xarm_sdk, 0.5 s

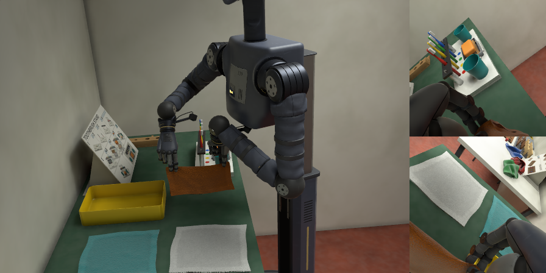R 329 -164 162, 3 -1 -100, 34 94 0, 0, tips 17 42 123, 24 57 125, 6 55 124, -10 43 56, -22 41 51. L 148 -98 162, 0 0 -100, 33 94 0, 2, tips 15 -41 122, 23 -58 125, 6 -58 125, -10 -43 56, -22 -42 51. Base. Camera 745 1304 906, -33 -86 -38, -92 38 -7
right.set_servo_cartesian([329.2, -164.2, 161.5, -179.8, 1.9, 160.3])
right.set_gripper_position(0)
right.move_thumb(17.0, 41.7, 122.6)
right.move_index(24.1, 56.5, 125.2)
right.move_middle(5.9, 54.8, 124.3)
right.move_ring(-9.9, 43.1, 55.9)
right.move_little(-21.9, 41.4, 51.2)
left.set_servo_cartesian([147.5, -98.1, 161.6, -180.0, 0.1, 160.5])
left.set_gripper_position(16)
left.move_thumb(15.2, -41.4, 122.4)
left.move_index(23.1, -58.5, 124.9)
left.move_middle(5.8, -57.9, 124.8)
left.move_ring(-10.4, -42.6, 56.1)
left.move_little(-21.9, -41.7, 51.0)
base.move(0.0, 0.0, 0.0)

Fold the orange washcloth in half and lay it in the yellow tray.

right.set_servo_cartesian([336.7, -166.5, 186.9, -179.7, 2.6, 160.3])
right.move_thumb(17.7, 57.7, 115.6)
right.move_index(21.9, 46.3, 121.1)
right.move_middle(5.4, 46.4, 120.3)
right.move_ring(-9.9, 42.6, 56.5)
right.move_little(-21.6, 41.4, 51.2)
left.set_servo_cartesian([154.7, -101.8, 186.8, -179.9, 0.1, 160.5])
left.set_gripper_position(0)
left.move_thumb(17.5, -56.4, 116.3)
left.move_index(21.5, -48.4, 121.1)
left.move_middle(5.4, -48.7, 120.4)
left.move_ring(-10.6, -42.8, 55.8)
left.move_little(-21.3, -41.5, 51.4)
